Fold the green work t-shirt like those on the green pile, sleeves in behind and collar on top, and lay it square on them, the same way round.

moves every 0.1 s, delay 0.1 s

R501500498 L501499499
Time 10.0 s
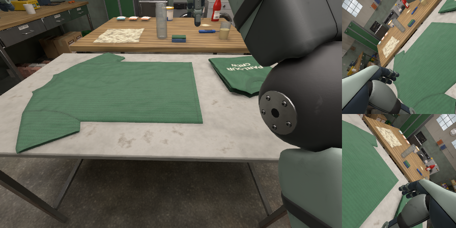C541 R513519355500600501497499600081t513490603i518589604m503590605r489590602e532523276 L416514333500600500503500400081t513510603i518411604m503411605r489410602e437512258 E498541

hold
L501500499
R501500499e500494497 Le499496498
Re500490494
Re500488493 Le497491495
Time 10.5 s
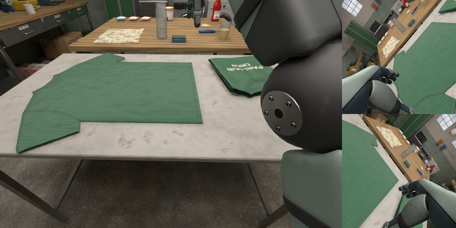C541 R513520355500600500497500600081t513490603i518589604m503590605r489590602e531523275 L416515333500600500503500400081t513510603i518411604m503411605r489410602e436512257 E498541

R501500498e501487493 L501500498e496491495
Re502486493 Le495490495
Re503484493 L501500499e494488494
Re504482493 Le492487493
Re505481493 Le490486492
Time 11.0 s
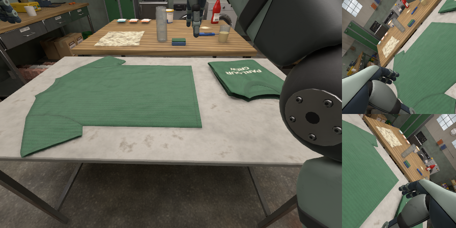C541 R513525355500600500497500600081t513490603i518589604m503590605r489590602e532519271 L416519333500600500503500400081t513510603i518411604m503411605r489410602e434511254 E498541

Re506480494 Le488485492
Re507479494 Le486485494
Re508478495 Le483486496
R501501499e509478497 Le481487498
Re510477498 L500500498e479487499
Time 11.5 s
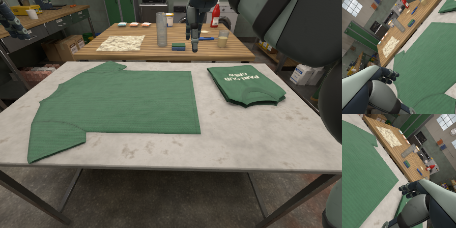C541 R513534355500600501497499600081t513490603i518589604m503590605r489590602e536516266 L416528333500600500503500400081t513510603i518411604m503411605r489410602e427512249 E498541

Re510477498 Le477487498
R502499498e510477499 Le477488498
R501499498e510478500 L501499498500500501500e479488499
Re510478501 Le481488499
Re509478502 Le482488498
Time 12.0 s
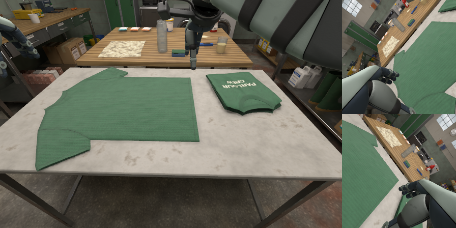C541 R513544355500600501497499600081t513490603i518589604m503590605r489590602e541514265 L416538333499600500503500400081t513510603i518411604m503411605r489410602e415515248 E498541

Re509479502 Le483488498
Re508479503 L501499499e484488499
Re508480504 Le485488500
Re507480504 Le486488500
Re507480504 Le487488500
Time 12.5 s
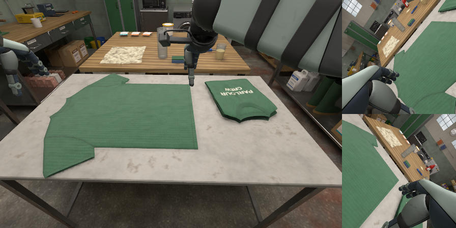C541 R513556355500600501497499600081t513490603i518589604m503590605r489590602e546513265 L416550333499600500503500400081t513510603i518411604m503411605r489410602e405520246 E498541

Re506481505 L501499499e488488500
R501500498e506481505 Le489488501
Re505482506 Le490488501
Re504482506 L501499499e490488502
Re503482506 Le490488502
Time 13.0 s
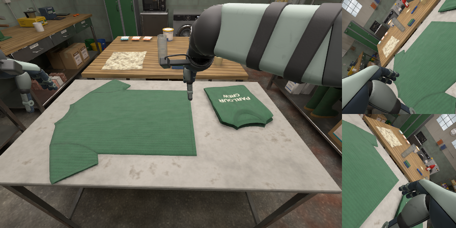C541 R513567355500600501497499600081t513490603i518589604m503590605r489590602e549514267 L416561333500600500503500400081t513510603i518411604m503411605r489410602e399525245 E498541

Re503482507 Le491488502
Re503483507 L500499499e491488502
R502499498e503483507 Le492488503
Re502484507 Le493488503
R501499499e501484508 Le493488503
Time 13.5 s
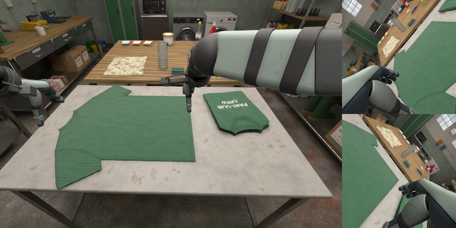C541 R513580354500600501497499600081t513490603i518589604m503590605r489590602e551517270 L416574333500600500503500400081t513510603i518411604m503411605r489410602e393531246 E498541

R501499499e501485509 Le493488503
Re500487507 Le495490503
Re500489506 Le496491503
Re500491506 Le497492503
Re500492505 L501498499e497493503
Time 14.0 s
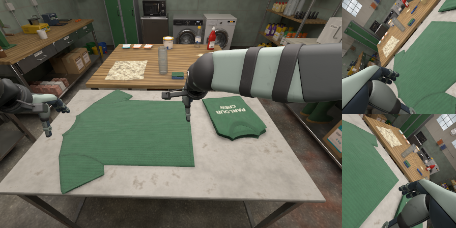C541 R513589354500600500497500600081t513490603i518589604m503590605r489590602e552518274 L416584332500600500503500400081t513510603i518411604m503411605r489410602e390535246 E498541

Re499494505 Le498494503
Re499495504 Le499495503
hold
Re500497503 Le499496502
R501498498
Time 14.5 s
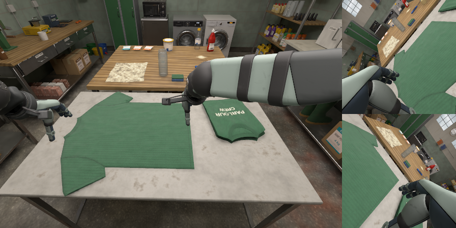C541 R513593354500600501497499600081t513490603i518589604m503590605r489590602e552519275 L416588333500600500503500400081t513510603i518411604m503411605r489410602e389536247 E498541

hold
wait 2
E500501
E501514
E504540
E506566
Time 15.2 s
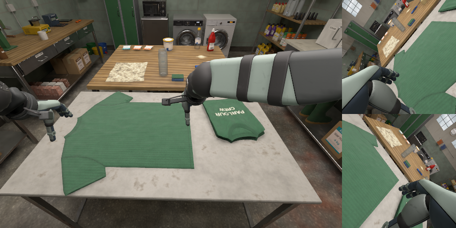C541 R513594354500600500497500600081t513490603i518589604m503590605r489590602e552519276 L416588333500600500503500400081t513510603i518411604m503411605r489410602e388536247 E498541

E508577
E506566
hold
hold
hold
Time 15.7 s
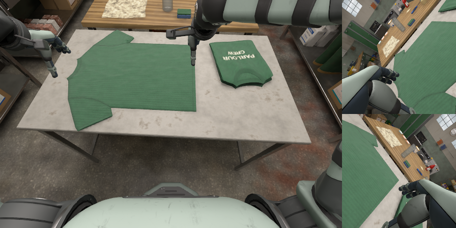C561 R517587358500600501500499600081t513490603i518589604m503590605r489590602e553512278 L419582339500600500500500400081t513510603i518411604m503411605r489410602e389530254 E500561

hold
hold
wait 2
B500502500
B500510498
B501522496
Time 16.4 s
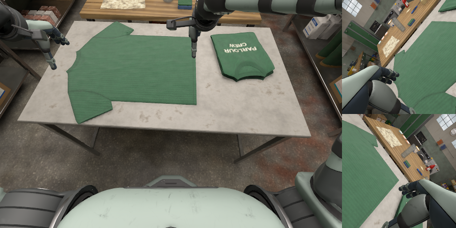C562 R517587358500600501500499600081t513490603i518589604m503590605r489590602e553512278 L419581339500600500499500400081t513510603i518411604m503411605r489410602e389529255 E500562

B502535495
B502544494
B502550493
B502554492
L502498498 B502554492
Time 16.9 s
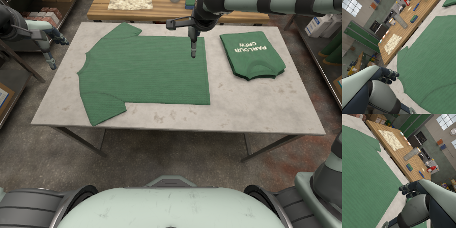C562 R517587358500600500500500600081t513490603i518589604m503590605r489590602e556512278 L419581339500600500500500400081t513510603i518411604m503411605r489410602e392529254 E500562

B502549493
B502543494
B502535495
B501524496
B500511498
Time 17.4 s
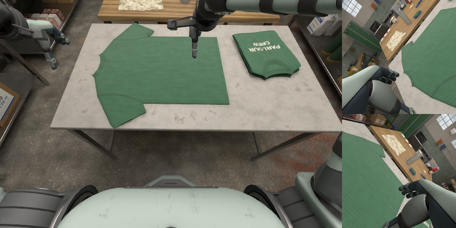C562 R518587358501600500500500600081t513490603i518589604m503590605r489590602e556512278 L420581339500600500499500400081t513510603i518411604m503411605r489410602e392529254 E500562

hold
hold
hold
hold
hold
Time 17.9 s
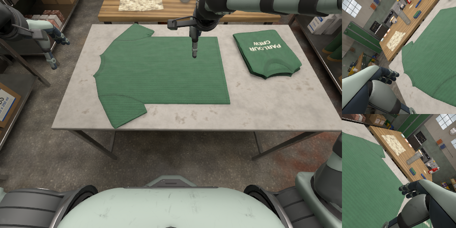C562 R518587358500600501500499600081t513490603i518589604m503590605r489590602e553512278 L420581339499600500499500400081t513510603i518411604m503411605r489410602e388529255 E500562

hold
hold
hold
hold
R505505498500497500500t500501500i500499500m500499500r500499500 L503505498500503500500t500499500i500501500m500501500r500501500e496507503
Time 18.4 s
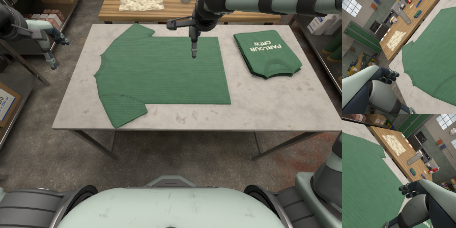C562 R517587358500600501500499600081t513490603i518589604m503590605r489590602e554512278 L420581339500600500499500400081t513510603i518411604m503411605r489410602e389529255 E500562

R507510498500494500500t500504501i500496501m500496500r500496500 L504512497500505500500t500496501i500504501m500504500r500504500e491515505
R509514498500492500500t500507501i500493501m500493500r500493500 L505515496500507500500t500493501i500507501m500508500r500508500e489519506
R511516497500491500500t500509501i500491501m500490500r500490500 L506516496500508500500t500491501i500509501m500510500r500510500e489519505
R513517496500490501500t500511500i500490500m500489500r500490500 L507518495500509500500t500489500i500510500m500511500r500511500e491517503
R514518496500489501500t500511500i500490500m500489500r500489500 L507520494500510500500t500492500i500507500m500506500r500506500
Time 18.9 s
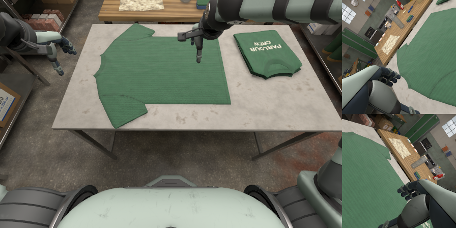C562 R521593357501600500489500599073t513496604i518581606m503583605r490583602e559513279 L421587338500600500490500401073t513504605i518418606m503418605r490418602e385536256 E500562

R514520496500488500500t500504500i500499500m500499500r500495500 L508521494500510500500t500490500i500505500r500505500
R515522497500487500500t501518499i500490500m500494500r500494500 L508523495500511500500t500499500i500501500m500501500r500501500
R516523497500486500500t500503500i500498500m500498500r500499500 L508525495500512500500t500498500i500503500m500504500r500503500
R517524496500486500500t500501500i500497500m500495500r500497500 L508527494500512500500t500486499i500508500m500505500
R517525496500485501500i500500499 L509527493500513500500t500499500i500501500m500501500r500501500
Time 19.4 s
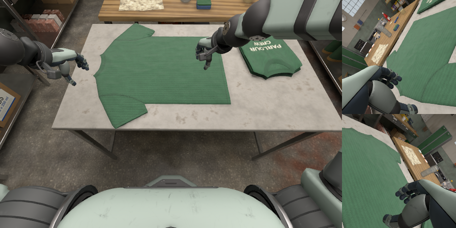C562 R529605356501600500464500593046t513512604i518570606m503572605r490572602e570518283 L425601336500600499468499405055t513494605i518427605m503426605r490426602e381544256 E500562

R517525496500485501500i500499500 L510527493500513500500t500498500i500502500m500502500r500501500
R518526496500485500500 L510528494500513500500t500507500i500497500m500501500
R519526496500484500500 L509529494500514500500m500501500
R519527496500484500500 L509530493500514500500
R518527496500484500500 L510529493500514500500
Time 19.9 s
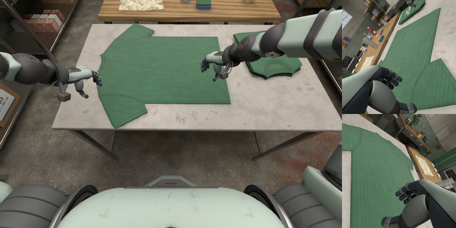C562 R537618354500600500441500581048t513509605i518570606m503570605r490570602e581527286 L429615333500600499447499415051t513492605i518428606m503428605r490427602e378551257 E500562

R518526496500485500500 L509529493500513500500
R517526496500485501500 L509528494501513500500
R517525496500485501500 L509527494500513500500
R517525496500485500500 L509526494500513500500
R516523497500486500500 L508525494500512499500
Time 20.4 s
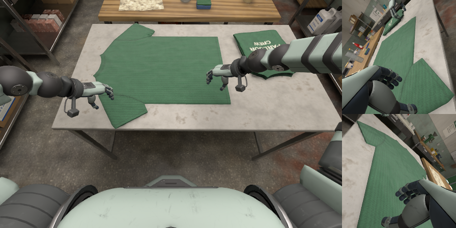C562 R547634353500600500419500558048t513509605i518570606m503570605r490570602e588538291 L435633330499600500426499433053t513493604i518428606m503428605r490427602e379555262 E500562

R515522497500487500500 L507524494500511499500
R514520496501488500500 L507523495500510500500
R513519496500489500500 L507521495500510500500
R512518497500490500500 L506519495500509500500
R510516497500490500500 L506517496500508500500
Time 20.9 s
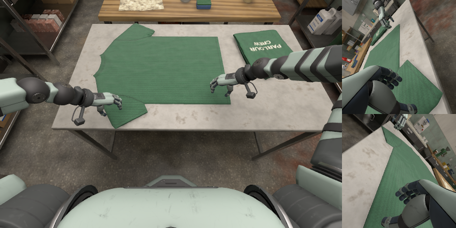C562 R554645351500600500408500540048t513509605i518570606m503570605r490570602e590548295 L438644327500600500415500447053t513493604i518428606m503428605r490427602e381557269 E500562

R509514497500492500500 L505515496500507500500
R508512498500493500500 L504512496501506500500
R505507498 L503507497501504500500
hold
hold
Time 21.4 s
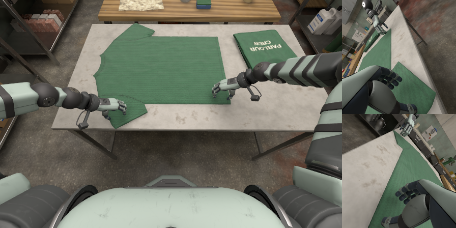C562 R559652350500600500404500527048t513509605i518570606m503570605r490570602e590554297 L440652326500600500409500458053t513493604i518428606m503428605r490427602e383559274 E500562

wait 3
L500499499
R500498499
L500499498
R500499498
hold
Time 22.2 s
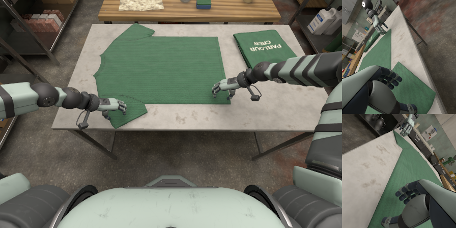C562 R559652351500600500404500527048t513509605i518570606m503570605r490570602e590554297 L440652326500600500409500458053t513493604i518428606m503428605r490427602e383559274 E500562

L500499499
R501501499 L501500499
R502503499 L502503500
R503505499 L503506500
R504507500 L504507500
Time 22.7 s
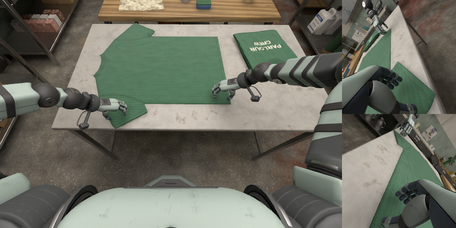C562 R559653350500600500404500527048t513509605i518570606m503570605r490570602e590555297 L441653326500600500409500458053t513493604i518428606m503428605r490427602e384560275 E500562

R504508500 L504507500
R502508499 L503507500
R501507499 L502507499
R500506499 L501507499
R500505499 L500506499
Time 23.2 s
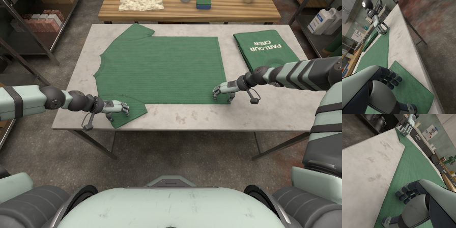C562 R560657351500600500404500527048t513509605i518570606m503570605r490570602e590558298 L442657326500600500409500458053t513493604i518428606m503428605r490427602e385561277 E500562

R500504499 L500505499
R500504499 L500503499
L500502499
R501504499 L500502499
Ri500501500
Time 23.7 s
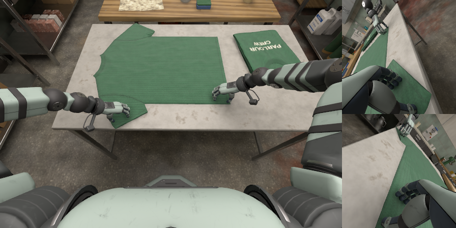C562 R560659351500600500404500527048t513508605i518569606m503569605r490570602e590560299 L442659327500600501409500458053t513493604i518428606m503428605r490427602e386563279 E500562

Rt499501500
L500501499499500500500m500499500
hold
Ri500502500
Rt499502500
R501503498500500500500t500504500i500497500m500497501r500497500 L501501499t500496500i500503500m500503500r500503500
R500503499500500501500t500505500i500495500m500495500r500495500 L502501500500500500500t500495500i500504500m500505500r500505500
R499503499r500495500 L502501500500500499500t500495500i500504500r500505500
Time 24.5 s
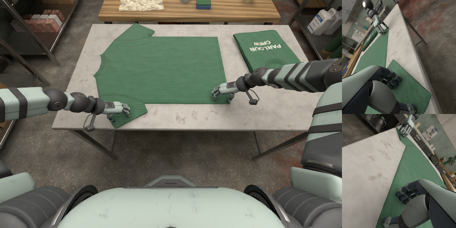C562 R560659351499600501404499526047t513509605i518568605m504568605r490569602e590561299 L443659327501600500409501458050t513492604i517429605m503429605r490429602e386563279 E500562

R499502498500500501500t500505500i500495500m500495500r500495500 L502501500501500499500t500495500i500505500m500505500r500505500
R498502498i500495500m500495500r500495500 L502501500501500499500i500505500m500505500r500505500
R498502499500500501500t500505500i500495500m500495500r500495500 Lt500496500i500505500m500505500r500505500
R498503499t500505500i500494500m500495500r500495500 L502501500t500496500i500505500m500505500r500505500
R499503499i500494500m500495500r500495500 L502501500t500496500i500505500m500504500r500505500
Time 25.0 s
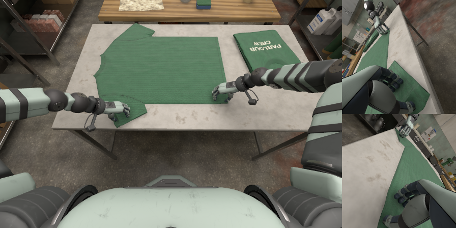C562 R559659352498600501404498526036t512512605i518561606m504561605r490561602e590561299 L443659327502600501409502458040t512488604i517435606m503436605r490436602e386563279 E500562

R499503499t500505500i500494500m500495500r500495500 L502501500t500495500i500506500m500504500r500505500
R498503499t501505500i500494500m500495500r500495500 L502501500i500506500m500504500r500505500
R498503499t501506500i500493500m500495500r500495500 L503501500t500495500i500506500m500504500r500505500
R498503498t501506500i500493500m500495500r500495500 Lt500495500i500506500m500504500r500505500
R499503498t500506500i500493500m500495500r500495500 L502501500t500495500i500507500m500504500r500505500
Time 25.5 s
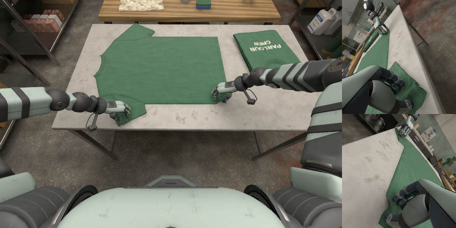C562 R558659352498600501404498526025t512516605i518553606m504554605r490553602e589561299 L445659328502600502409503458028t512483604i517443606m503442605r490444602e387563280 E500562

R499503498t500506500i500492499m500495500r500495500 L502501500t500495500i500507499m500504500r500505500
R499503499t500506500i500492499m500495500r500494500 L502501500t501495500i500507499m500504500r500505500
R498503499t500507500i500492499m500494500r500494500 L502501500t501495500i500507499m500504500r500505500
Rt501507500i500493499m500495500r500494500 L502501500t500494500i500505500m500505500r500505500
R498503499t501507499i500494498m500494499r500494500 L502502500t500494500i500505500m500505500r500505500
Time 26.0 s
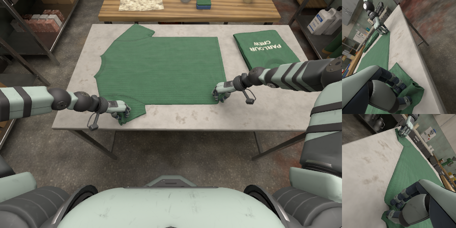C562 R557659352498600501404497526009t512523605i518543606m504547606r490545603e589561300 L446659328502600501409503458014t512477605i517452605m503448605r490452602e387563281 E500562

Rt501508499m500494499r500494500 L502502500t500494500i500505500m500505500r500505500
Rt501508499m500494499 Lt500494500i500505500m500505500r500505500
Rt501503500i500499500m500495500 Lt500493500i500506499m500505500r500506500
Rt501511497i499495498m500498499 Lt500492499i500506498m500505500r500505500
Rt503526490i498487494m500494496 Lt501497499m500505500
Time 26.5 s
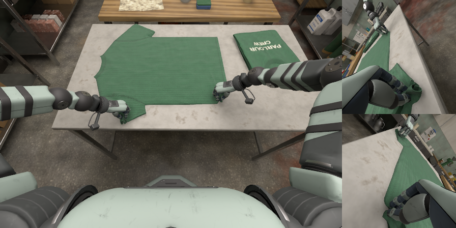C562 R556659353498600501404497526002t512526605i518539605m503541606r490539603e588561300 L447659329502600502409503458004t512473606i518457606m503455606r489459603e388563282 E500562

Rt506538480i496479488m501490493 Li500503499m500506500
Rt507541476i496477486m501488493 Lt501488497i499504499m500503499
L499502498t503473490i498512495m501506496
Lt505460479i498520489m501509493
Rr500499499 Lt506457475i497523487m501512493
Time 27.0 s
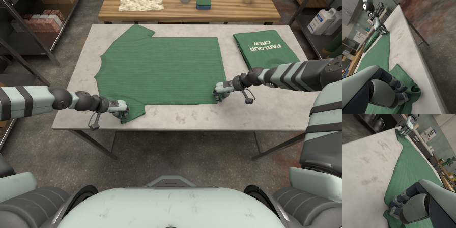C562 R556659353498600501404497526000t512528605i518539605m504542605r489539603e588561300 L447659328502600502409503458000t512471605i518458605m504458606r490461603e388563282 E500562

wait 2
Li497525486m501512493
Lm501513493
hold
Lt506459474
hold
R500502497499500500500 L499500498499500500500
R500500497498500500500 L500498498
R501497496 L500495497498501500500m501513492
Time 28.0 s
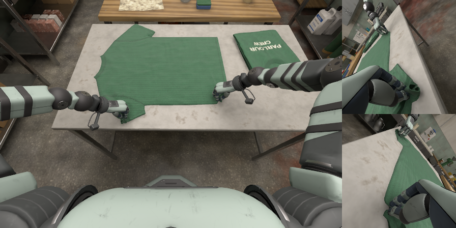C562 R556659352497600501404497526000t512528605i518539605m504542606r489539603e588561300 L446659328502600501409503458000t512469605i518457606m504458606r490461603e388563281 E500562

R501494496498499499500m500487492 L500491496498501501500
R500492496497499499500 L501488496498501501500
R500491496 L501488496497501501500
R500491497498500499500 L501488497497501501500
R500491497497500499500 L501488497497501501500
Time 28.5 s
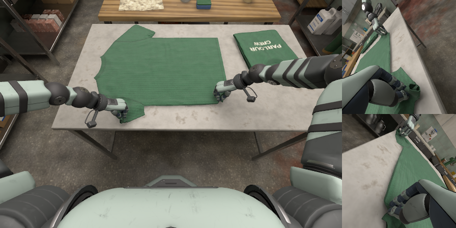C562 R556655351498600497403499526000t512528605i518539605m504542606r489539602e588558299 L447654326501600496408499460000t512469605i518457606m503458606r490461603e388560280 E500562

R500492497497499499500 L501489496
R500492497498499500500 L501490496498500500500e499498498
R500492497498500500500 L501490497497501500500
R500494497498500499500 L501492497
R501496498 L501495498
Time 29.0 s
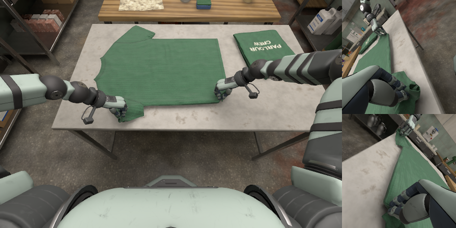C562 R556652350499600492403501525000t512528605i518539605m504542606r489539602e588555299 L447649325501600492408497461000t512469605i518457606m503458606r490461603e387557279 E500562

hold
R500499499 L500499499
hold
hold
L500499499
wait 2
R500499498
R500499495 L500499496
R500499492 L500498492499500501500
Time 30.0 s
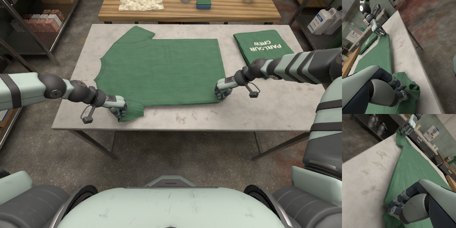C562 R556651349500600491403502525000t512528605i518539605m504542606r489539602e587554299 L447648325500600492408497462000t512469605i518457606m503458606r490461603e387556279 E500562

R500499490e505500498 L500498490
R501499489499500500500 L500498489
R501499488 L500498488499501500500
R500499487499499500500 L500498487
R500499486 L500499487
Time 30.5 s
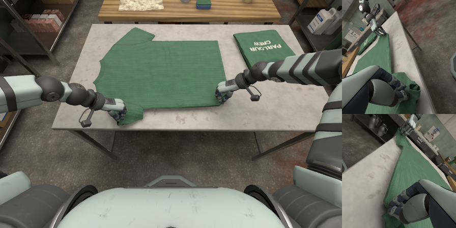C562 R556651344500600490403502525000t512528605i518539605m504542606r489539602e589552297 L447647320500600490408496462000t512469605i518457606m503458606r490461603e386556277 E500562

R500499485499500500500 L500498486
R501498484499500500500 L499497484499501500500
R501499483 L499497483
R500499483499499500500 L500498484499501500500
R500499482 L500498483
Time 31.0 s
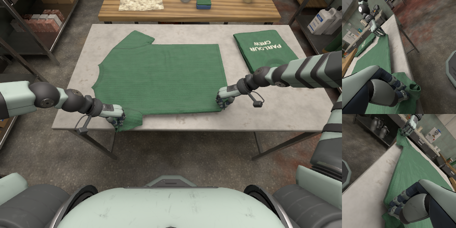C562 R556650337500599489403503524000t512528605i518539605m504542606r489539602e591548294 L447646313500599489407496463000t512469605i518457606m503458606r490461603e383556272 E500562

R500498482499500500500 L500497483499500500500
R500499482499500500500 L500497482498500500500
R500499482 L500497482498501500500
R501499482499499500500 L500498482
R501498482498499500500 L500498483499501500500
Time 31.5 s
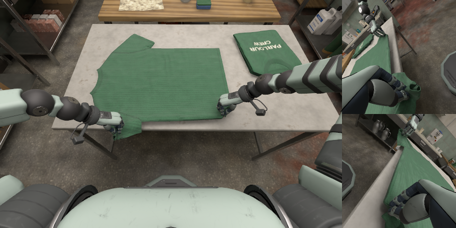C562 R556650328500599487403503523000t512528605i518539605m504542606r489539602e592545292 L447645304500599486407495464000t512469605i518457606m503458606r490461603e380557266 E500562

R500499483 L500498483
R500499483 L500497483e495509488
R500499484499500501500 L499497484499501500500
R500499484 L499497485
R500499485499499500500 L500498485
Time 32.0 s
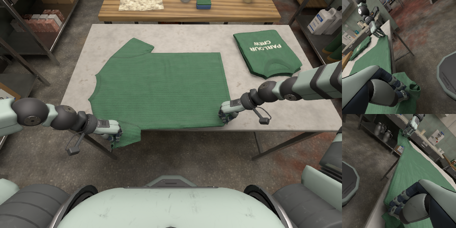C562 R556650319500599485403503522000t512528605i518539605m504542606r489539602e594542289 L447644295500599485406495465000t512469605i518457606m503458606r490461603e376560259 E500562

R501499486 L500498486499500500500
R501499486499500500500 L500498486
R500499488 L500498488499501500500
R500499489 L500498489
R500499490 L500499490
